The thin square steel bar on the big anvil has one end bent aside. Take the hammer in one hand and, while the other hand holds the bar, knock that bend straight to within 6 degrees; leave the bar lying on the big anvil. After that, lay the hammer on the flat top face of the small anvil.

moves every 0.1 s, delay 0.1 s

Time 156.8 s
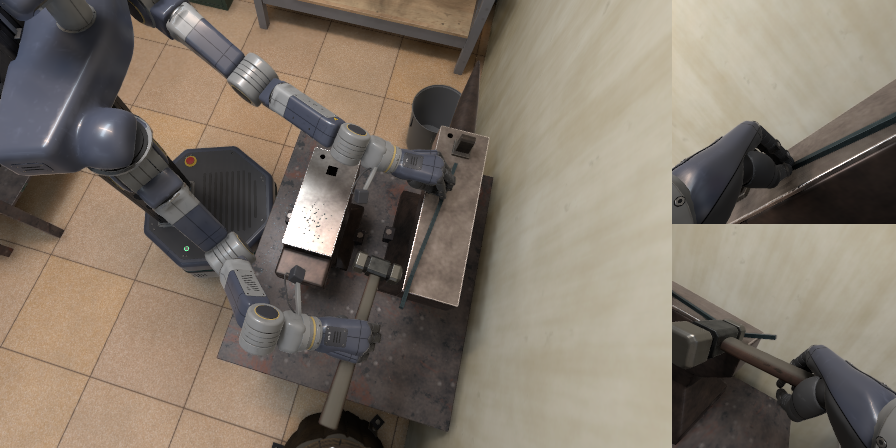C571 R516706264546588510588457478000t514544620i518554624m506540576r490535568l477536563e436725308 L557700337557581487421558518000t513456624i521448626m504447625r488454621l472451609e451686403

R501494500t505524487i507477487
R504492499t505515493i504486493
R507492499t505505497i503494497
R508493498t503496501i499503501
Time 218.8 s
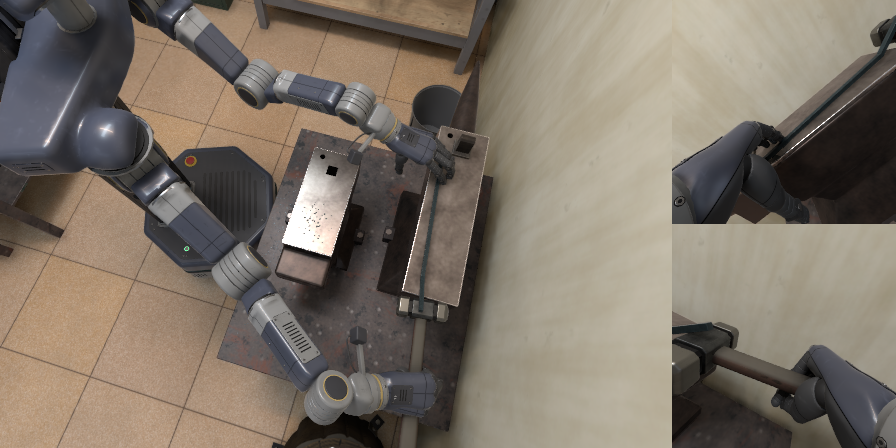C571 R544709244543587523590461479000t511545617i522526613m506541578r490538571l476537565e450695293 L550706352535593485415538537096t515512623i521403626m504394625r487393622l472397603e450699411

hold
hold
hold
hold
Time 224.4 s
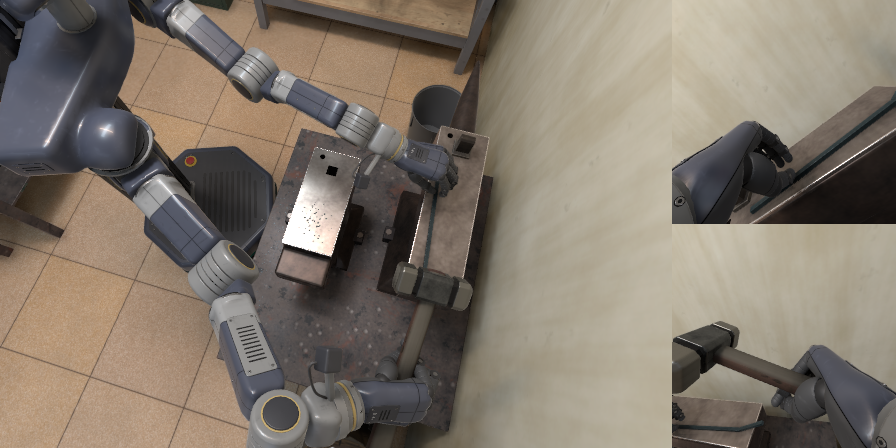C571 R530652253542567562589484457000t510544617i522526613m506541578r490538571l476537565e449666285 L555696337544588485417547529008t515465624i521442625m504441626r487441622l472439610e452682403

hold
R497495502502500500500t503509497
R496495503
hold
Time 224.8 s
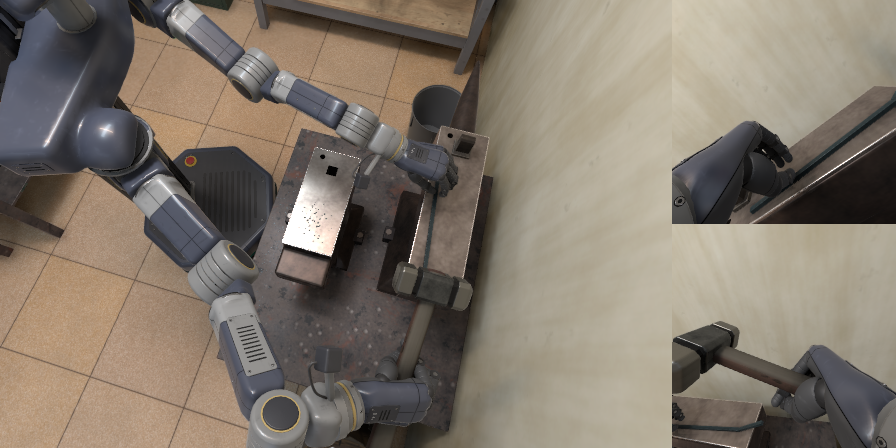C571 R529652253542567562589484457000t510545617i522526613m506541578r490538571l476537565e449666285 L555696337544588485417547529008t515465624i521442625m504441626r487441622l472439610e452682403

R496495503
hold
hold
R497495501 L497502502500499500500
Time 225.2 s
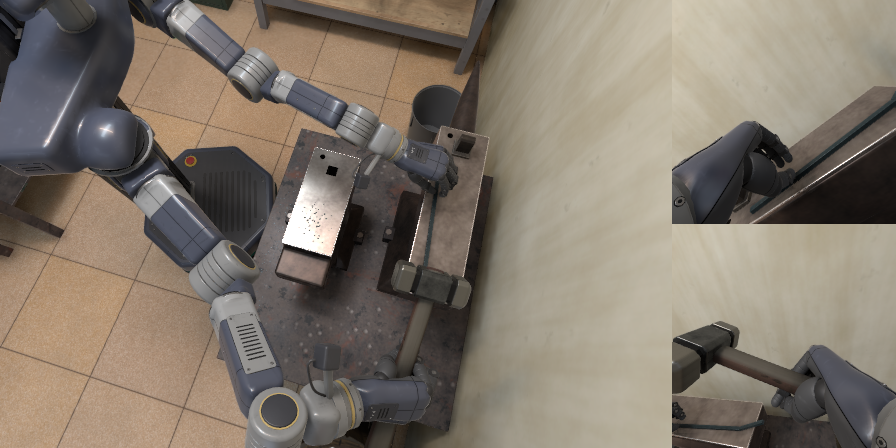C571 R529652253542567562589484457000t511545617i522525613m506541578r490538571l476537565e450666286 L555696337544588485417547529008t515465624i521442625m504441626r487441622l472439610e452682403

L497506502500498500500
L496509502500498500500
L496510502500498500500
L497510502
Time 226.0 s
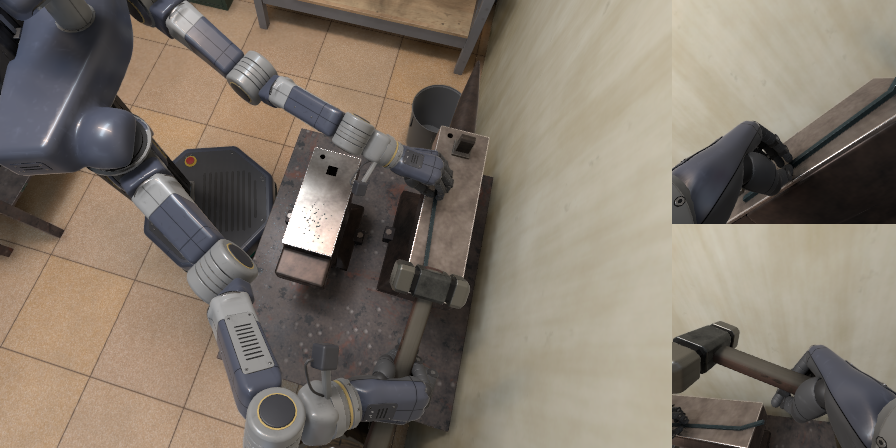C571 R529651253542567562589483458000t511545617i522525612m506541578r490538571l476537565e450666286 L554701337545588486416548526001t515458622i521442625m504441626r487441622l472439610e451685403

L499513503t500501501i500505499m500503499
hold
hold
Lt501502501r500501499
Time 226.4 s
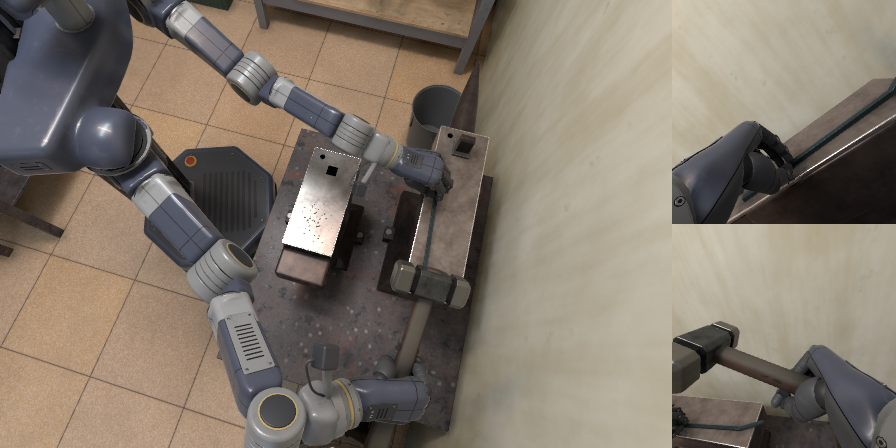C571 R529651253542567562589483457000t511545617i522525612m506541578r490538571l476537565e450666286 L554701337546588486416548526000t515457622i521443626m504442625r487446622l472445610e451685403

hold
R497496502
R492492506
R490500506500500501500e499512499
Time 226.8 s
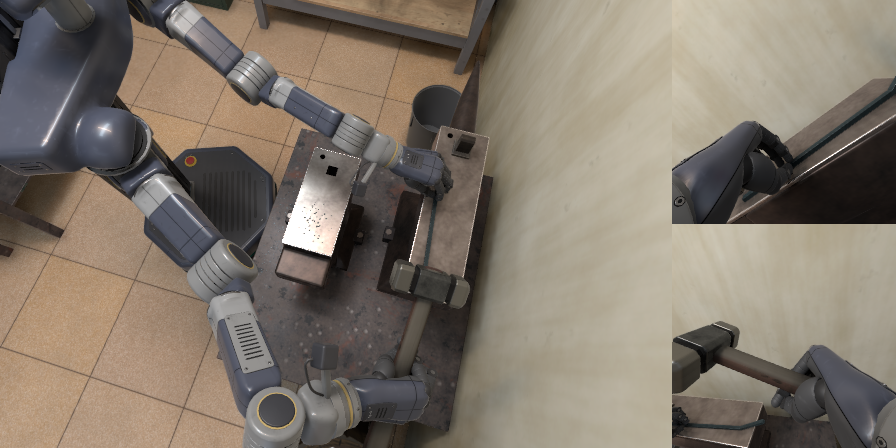C571 R528651254542567562589484457000t511545617i522525612m506541578r490538571l476537565e450666286 L554701337546588486416548526000t515457622i521443626m504442625r487446622l472446610e451685403

R511553490483500502500e499533502
R534614472465500503500i503490492e500556509 Lt500502501
R535638475460500504500e496576521 L500512502t500502501i499506498m501504499l501501500
R523627489461500502500e489581529 Lt500501501i499505498
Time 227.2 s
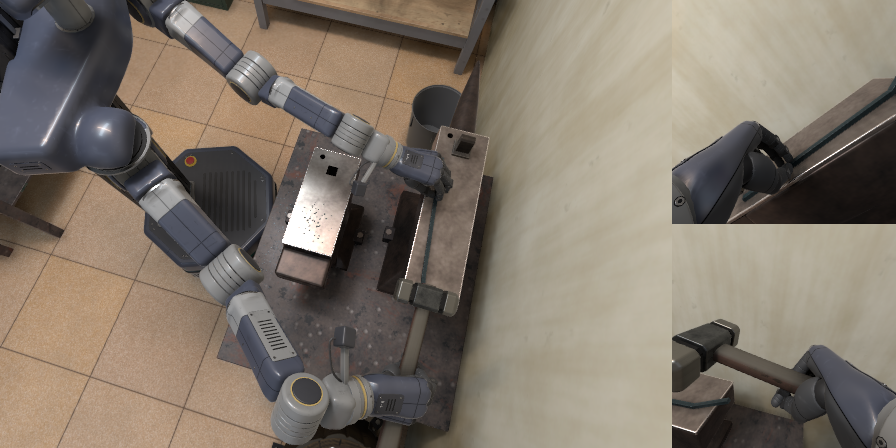C571 R536684246539586533590472466000t511545617i522526613m506542578r490538571l476537565e450682287 L554701337546588485416548526000t515457622i521443626m504442625r487446622l472446610e451685403

R509576499474500500500t502508497i503488489e490553523 Lm500503499
R495488504505499501500
R486409504530499500500i503489491m500500497 Li500505499
R473363513542500498500t506511496i501493494m501499496 Lm500503499
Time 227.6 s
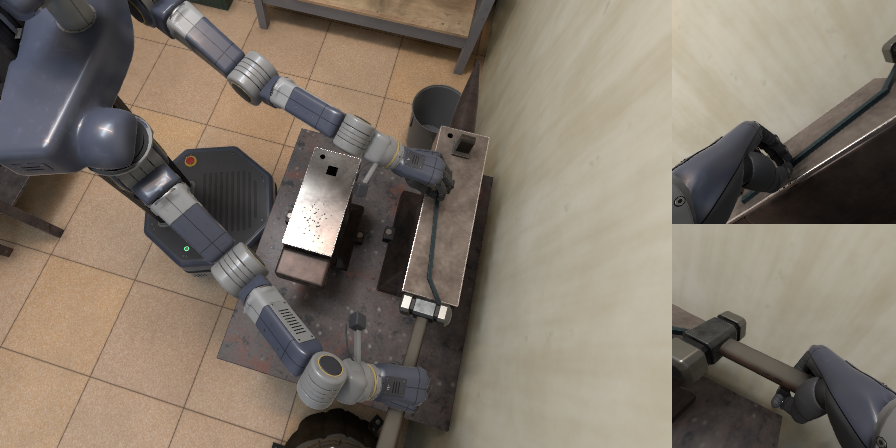C571 R539702244538591518590467471000t511544617i522524611m506542576r490539570l477538564e448701294 L555701337546588486416548526000t516456622i520442625m504442626r487446622l473447610e451685403

R458348530548500497500
R462386530538500498500t505509497i502490492 Lt500503501i500504499
R481447515519499499500 Lt500504501i500504499
R497493503 Lt499505502i500503499m501503499r500501500
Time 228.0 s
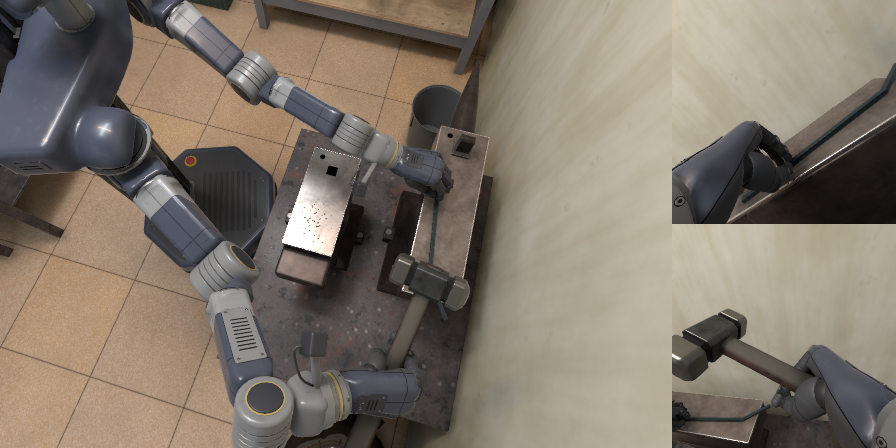C571 R525648256542568561589483458000t512546616i521526613m506541576r490539570l477538564e450670286 L554701337546587485416549526000t516456622i521441626m503441626r487445622l473447610e451685403

Lt499506502
R500497501
Lm500502499
Lt500505501
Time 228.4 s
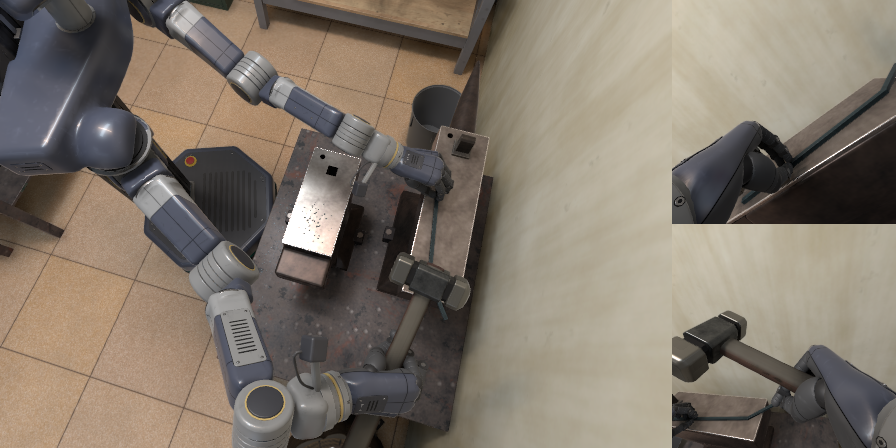C571 R525649256541567562589485458000t512546616i521526613m506541576r490539570l477538564e450668286 L554701337546588486416548526000t516456622i521442626m504441626r487446622l473447610e451685403

R499496499t504508498i503489491 Lt500504501i500503499
hold
R499496500 Lt500500501i500504498m500503499
Li500504499
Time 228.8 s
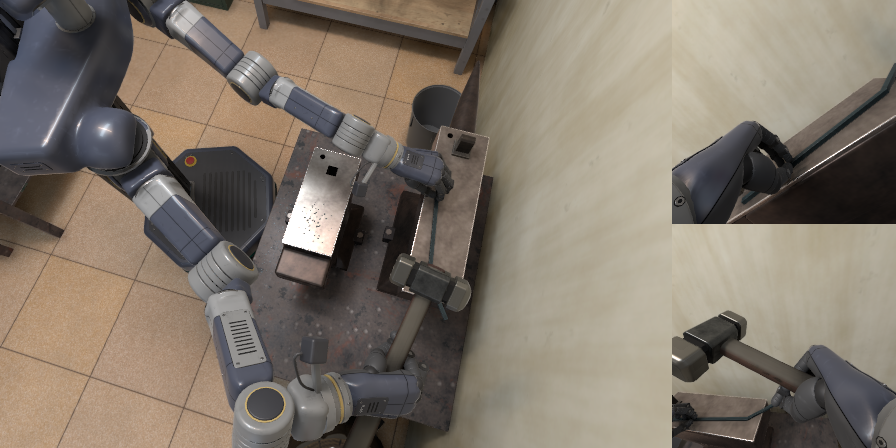C571 R525649256541567562589485458000t512545617i522526613m506541576r490539570l477538564e449668285 L554701337546588486416548526000t516456622i521442626m504441626r487446622l473447610e451685403

hold
R499497501 Lt500501500
R499502499500500500500
R500508496499500501500 Lt500502500
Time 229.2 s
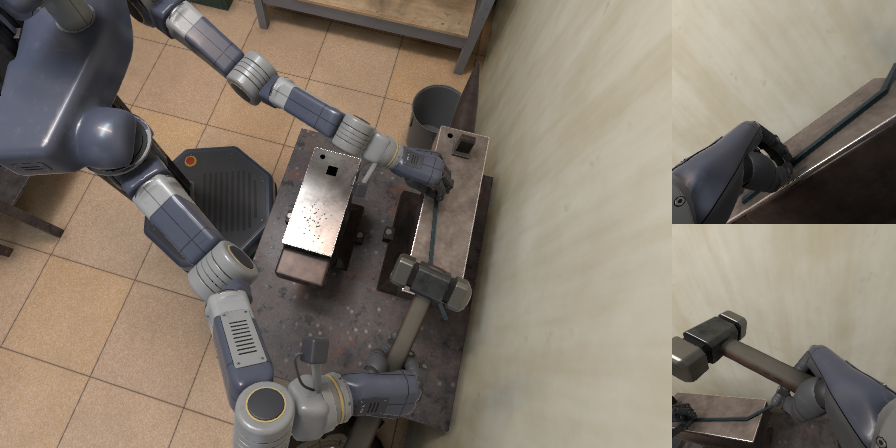C571 R526650255541567562589484458000t512545617i522526613m506541576r490539570l477538564e449668285 L554701337546588486416548526000t516456622i521442626m504441626r487446622l473447610e451685403

R502518492496501502500i503488490 Lt500502501m500502500
R504527489494501502500 Lt500501501
R506535486492500503500 Lt500499500m500503499
R507539485491500504500 Li500505499
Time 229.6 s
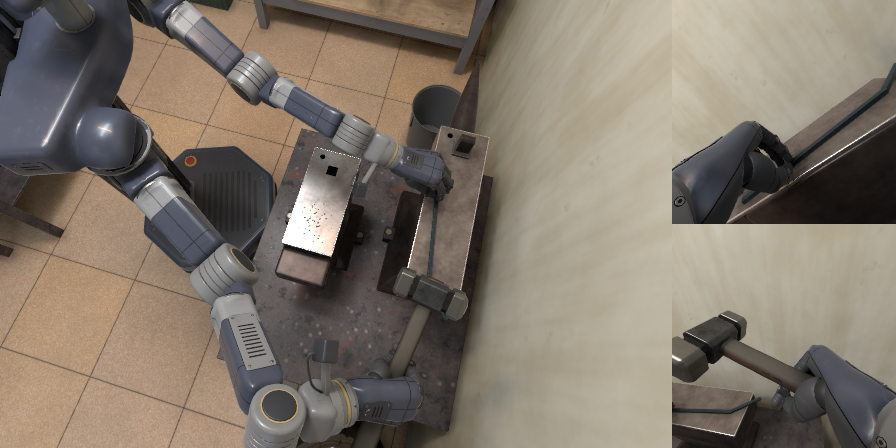C571 R528661251539574554590483459000t512545617i522526613m506541576r490539570l477538564e449671285 L554701337546587486416548526000t516456622i521442626m504441626r487446622l473447610e451685403

R506540484490500504500 Lt500501501l500501500
R506541484490500504500 Lt500502501i500504499
R506540484490501503500t503508498 Lt500503501
R507540485491501503500 Lt500504501i500503499
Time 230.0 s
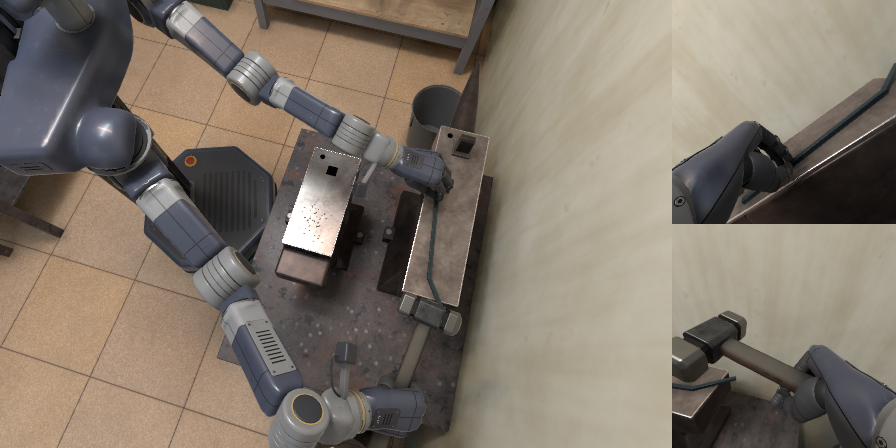C571 R531682242533586539591482463000t512545617i522526613m506541576r490539570l477538564e449676285 L554701337546587486416548526000t516456622i521442626m504442626r487446622l473447610e451685403

R507540486492500503500 Lt500505501
R506540488493500502500 Lt500505502
R504538493496501501500
R503535497498501501500 Lt500503501i500504499
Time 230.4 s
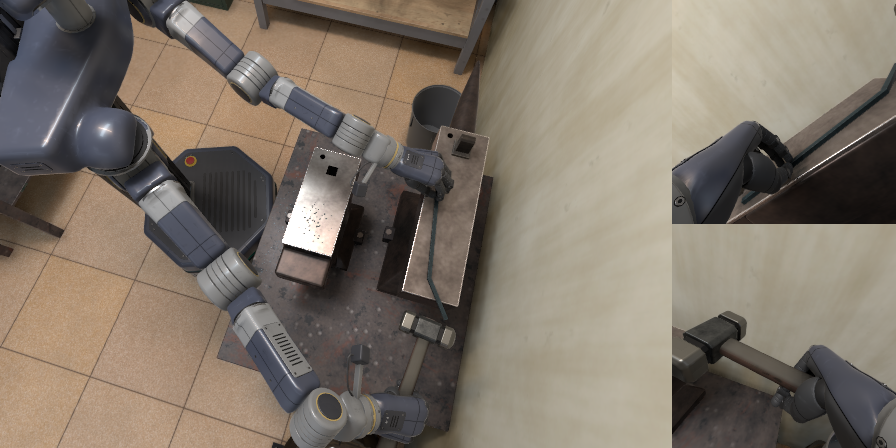C571 R535702235528593525592481466000t512544617i522526613m506541576r490539570l477538564e448682286 L554701337546587486416548526000t516456622i521442626m504442626r487446622l473448610e451685403

R503533499
R502532502 L498511503i500503499
R503527506 L498507503
R504520510 L497501503
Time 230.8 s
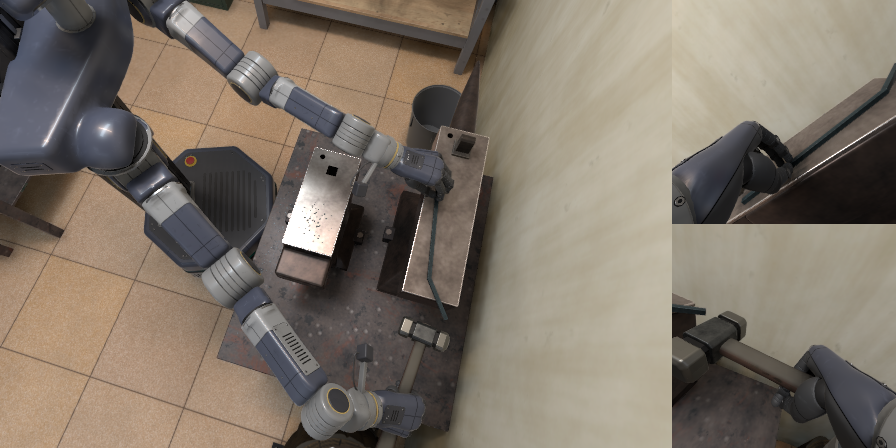C571 R537719235527594522592482466000t512544617i522526613m506541576r490539570l477538564e448688288 L554701337546588486416548526000t516457622i521443626m504442626r487446622l473448610e451685403

R506509516 L497494503t500501501i500504499
R506499519 L497488502t499499500r501502499
R505493517 L497484502t499500500r501497499l500495500
R502493513 L496485502t499505501i500498500m500499500r500496500
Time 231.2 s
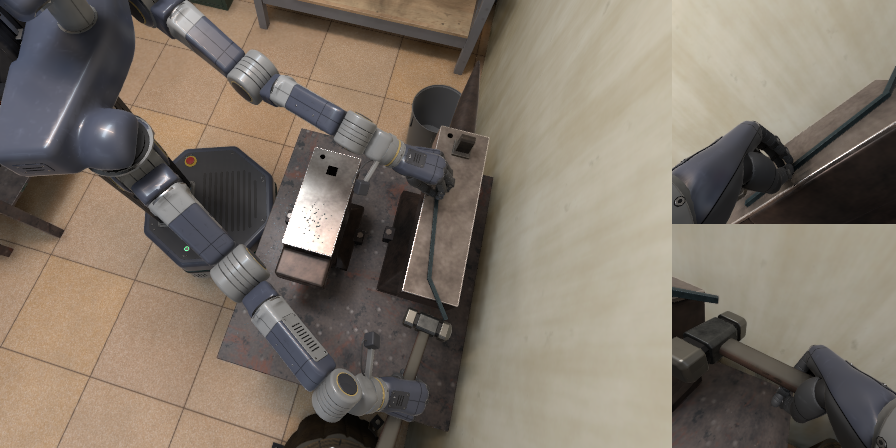C571 R541725241527594521592481466000t512544617i522525612m506541576r490539570l477538564e449695292 L554698337544589487415546526000t515458623i521446625m504444625r488447621l473447610e451683403

R499494508 L497492502l500495500
R498494504505500498500 L498496502t500504501l500497500
hold
hold
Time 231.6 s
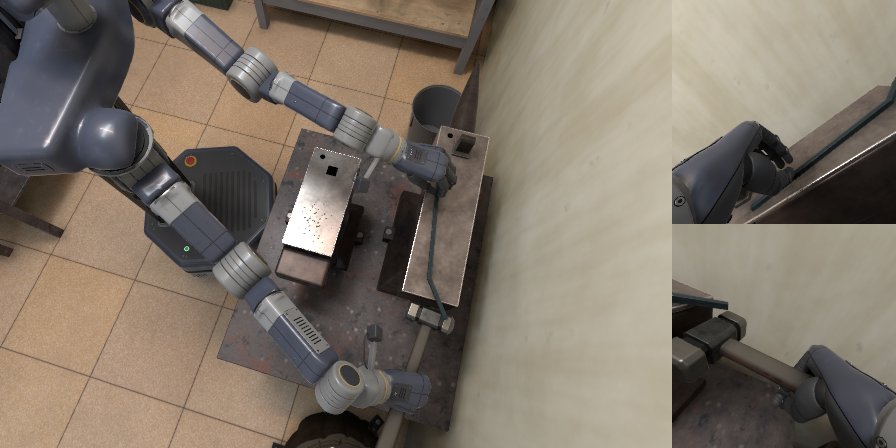C571 R542725243528593522592481465000t512544617i522525612m506541576r490539570l477538564e450697294 L554696337544589487415546526004t515463624i521444625m504443625r487443622l473441610e451681402

hold
hold
Rt502509497
R496494502
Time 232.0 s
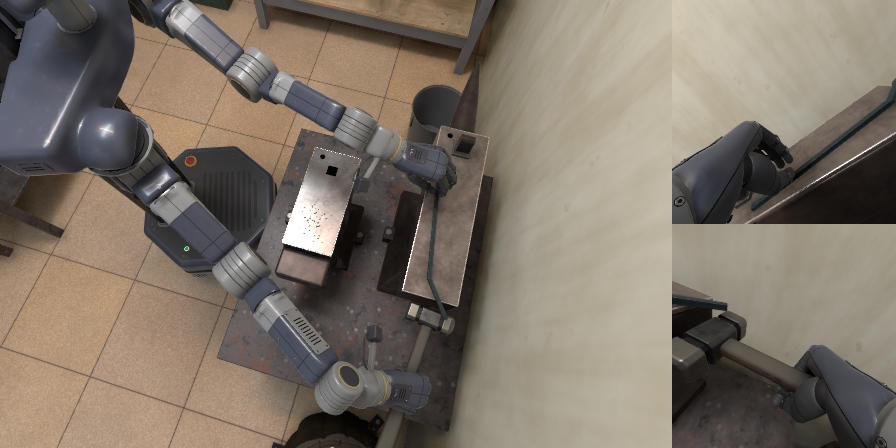C571 R542725243528593523592481465000t512544617i522525612m506541576r490539570l477538564e450697293 L554695337544589487415546526005t515463624i521444625m504443625r487443622l473441610e451681402

hold
hold
hold
R497490502
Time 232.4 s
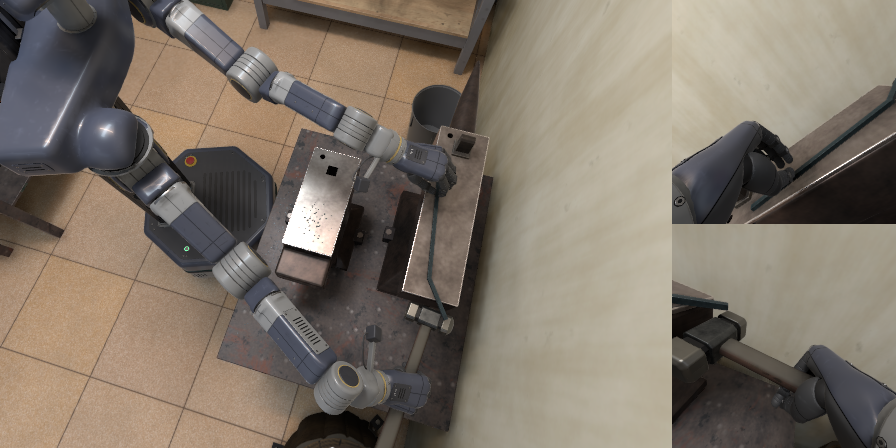C571 R542725243528593523592481465000t511545617i522525612m506541576r490539570l477538564e450697294 L554695337544589487415546526005t515463624i521444625m504443625r487443622l473441610e451681402

R497486502504501500500
R497483502
R496483502504500499500
R495483503
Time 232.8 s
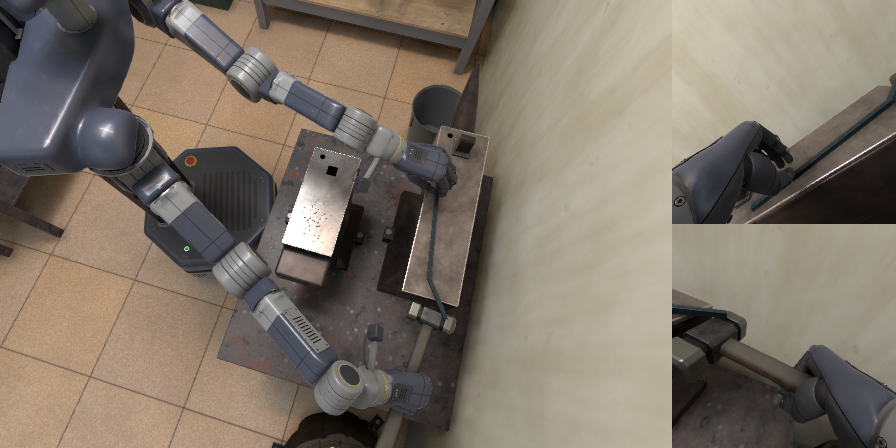C571 R541721243527594523592482465000t511545617i522525612m506541576r490539570l477538564e450696293 L554695337544589487415546526005t515463624i521444625m504443625r487443622l473441610e451681402

R494483502
R493483503
R492484503
R491485503e495501497
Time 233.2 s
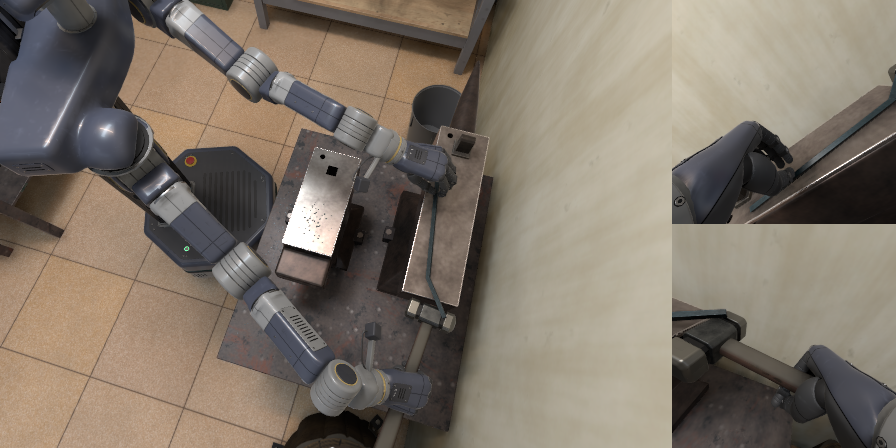C571 R540716244527593523592482465000t511545617i522525612m506541576r490539570l477538564e450696293 L554695337544589487415546526005t515463624i521444625m504443625r487443622l473441610e451681402

R490486503e494502497
R491487503e496499499
R492487503e497497500
Re499498500
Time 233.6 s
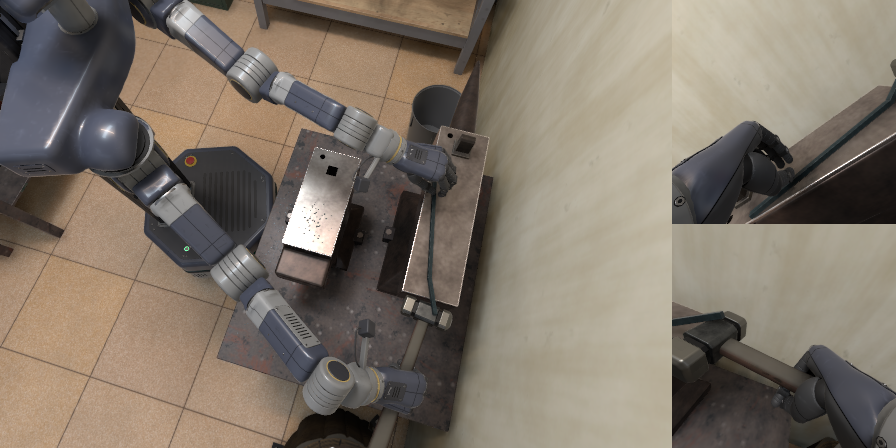C571 R537713245528593523592482465000t511545617i522525612m506541576r490539570l477538564e448698293 L554695337544589487415546526005t515463624i521444625m504443625r487443622l473441610e451681402

R497493501
hold
hold
hold
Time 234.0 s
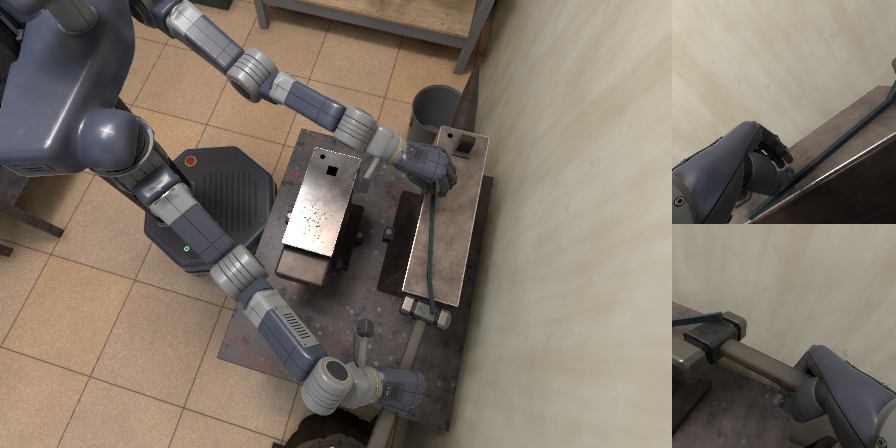C571 R536713245527593523592482465000t511545617i522525612m506541576r490539570l477538564e448698293 L554696337544589487415546526005t515463624i521444625m504443625r487443622l473441610e451681402

R497493502
hold
L496501503499499498500
L494504503499499497500
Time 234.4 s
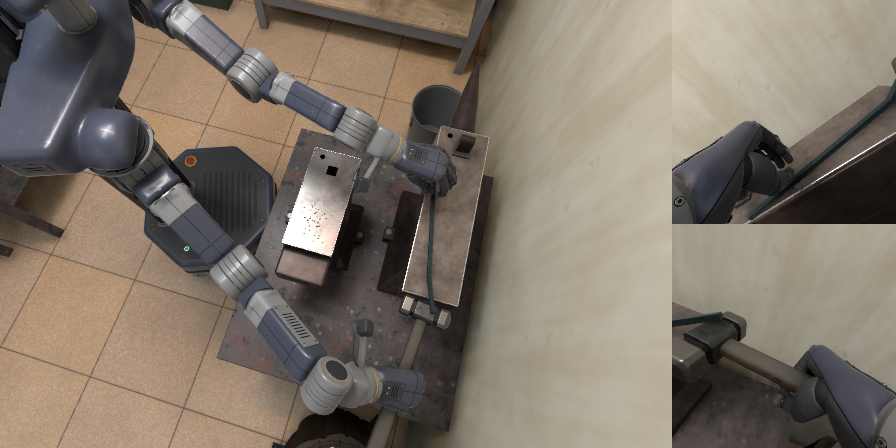C571 R536712245527593523592482465000t511545617i522525612m506541576r490539570l477538564e448698293 L554695337545588486415547526005t515463624i521444625m504443625r487443622l473441610e451681402

L494507504499498497500
L495507504499498497500
Rt501508497 L498505502499499497500
L501502501499499498500
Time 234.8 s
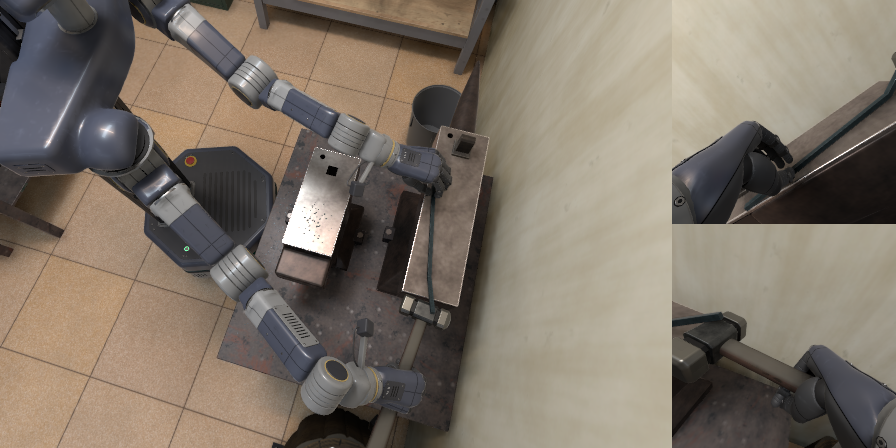C571 R536712245527593523592482465000t511545617i522525612m506541576r490539570l477538564e448698293 L553699337549586486417551523005t515463624i521444625m504443625r487443622l473441610e450688403

L504500500
L504500500
L502500501t500500501
L499499502
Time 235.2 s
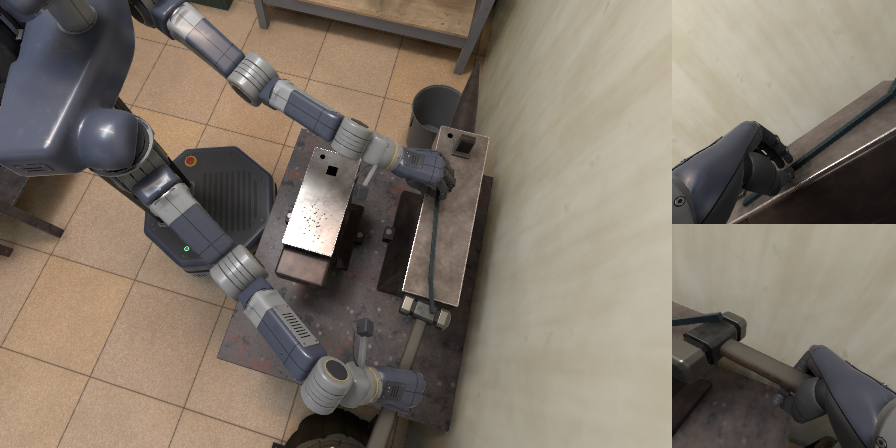C571 R536712245527593523592482465000t511545617i522525612m506541576r490539570l477538564e448698293 L556700337550585486417552522004t515463624i521444625m504443625r487443622l473441610e451685403

hold
hold
R497497501 L496499503t500502500
R497500500 L495498503500499500500
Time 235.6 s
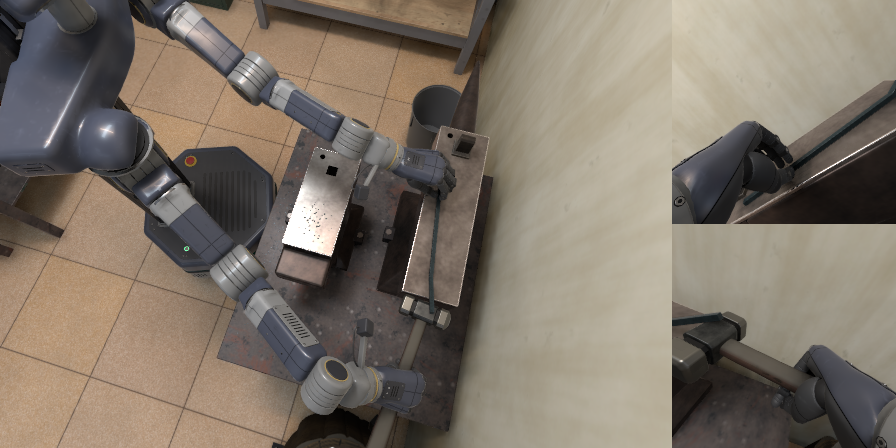C571 R536713245527593523592482465000t511545617i522525612m506541576r490539570l477538564e448698293 L556699337550585486417552522003t515462624i521444625m504443625r487443622l473441610e451685403

R497502499
R497502498 Lt500503501
R494499491 L497501502500500500500
R492494484 L497504502t501503501
